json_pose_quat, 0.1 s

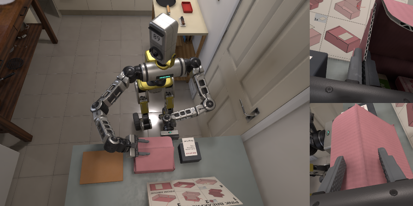R 536 -216 1050, 10 82 -56, 99 -15 -5, 55. L 563 -69 961, 99 -15 3, -15 -99 1, 2. Base. Camera 802 -301 2018, -47 17 -86, 24 97 6
{"right": {"position": [0.536, -0.216, 1.050], "rotation": [0.321, -0.679, -0.565, -0.341], "gripper": 0.055}, "left": {"position": [0.563, -0.069, 0.961], "rotation": [0.058, 0.694, -0.051, 0.716], "gripper": 0.002}, "base": [0.000, 0.000, 0.000]}

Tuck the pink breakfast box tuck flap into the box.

{"right": {"position": [0.543, -0.218, 1.031], "rotation": [0.293, -0.672, -0.580, -0.356], "gripper": 0.050}, "left": {"position": [0.564, -0.069, 0.962], "rotation": [0.056, 0.697, -0.050, 0.713], "gripper": 0.000}}
